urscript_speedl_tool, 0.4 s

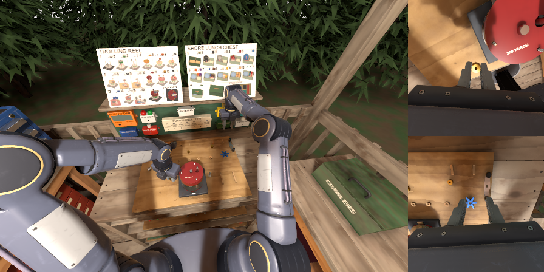R 145 538 626, 1 100 0, 98 0 22, 38. L -154 587 315, 3 100 6, 93 0 -38, 16. Base. Camera 723, 0 70 71, 100 0 0

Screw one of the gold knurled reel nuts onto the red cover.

speedl(in_tool([0.000, 0.000, 0.000, 0.00, 0.00, 0.00]), a=5) # right
rq_move(166) # right
speedl(in_tool([0.038, 0.023, -0.042, 0.14, 0.00, -2.01]), a=5) # left
rq_move(255) # left
set_base([0.000, 0.000, 0.000])
